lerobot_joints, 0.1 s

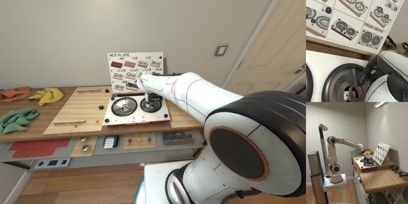R joints -21 -4 121 -45 51 56, 542 119 72, -7 9 -99, 87 -48 -10, 18, tips 24 39 154, 25 95 156, 9 63 92, -14 60 82, -31 59 74. Torso joints 432. Base. Head -5 45. Camera 22 150 621, 70 -6 -71, -9 -100 0
{"j1.pos": -20.6, "j2.pos": -3.9, "j3.pos": 121.2, "j4.pos": -45.3, "j5.pos": 51.4, "j6.pos": 56.5, "grip.pos": 13, "thumb_x.pos": 24.3, "thumb_y.pos": 39.2, "thumb_z.pos": 154.1, "index_x.pos": 24.7, "index_y.pos": 94.5, "index_z.pos": 155.6, "middle_x.pos": 9.0, "middle_y.pos": 62.8, "middle_z.pos": 91.8, "ring_x.pos": -14.2, "ring_y.pos": 59.6, "ring_z.pos": 81.6, "little_x.pos": -30.8, "little_y.pos": 58.6, "little_z.pos": 74.1, "t1.pos": 432.4, "forward.pos": 0.0, "left.pos": 0.0, "turn_left.pos": 0.0, "pan.pos": -5.0, "tilt.pos": 45.1}

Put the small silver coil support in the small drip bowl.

{"j1.pos": -20.0, "j2.pos": -3.8, "j3.pos": 121.8, "j4.pos": -44.8, "j5.pos": 50.0, "j6.pos": 56.9, "grip.pos": 10, "thumb_x.pos": 24.6, "thumb_y.pos": 41.7, "thumb_z.pos": 153.3, "index_x.pos": 24.6, "index_y.pos": 92.2, "index_z.pos": 155.1, "middle_x.pos": 9.1, "middle_y.pos": 62.8, "middle_z.pos": 91.7, "ring_x.pos": -14.6, "ring_y.pos": 59.7, "ring_z.pos": 81.7, "little_x.pos": -30.0, "little_y.pos": 57.8, "little_z.pos": 74.6, "t1.pos": 432.4, "forward.pos": 0.1, "left.pos": -0.1, "turn_left.pos": 0.0, "pan.pos": -5.0, "tilt.pos": 44.9}
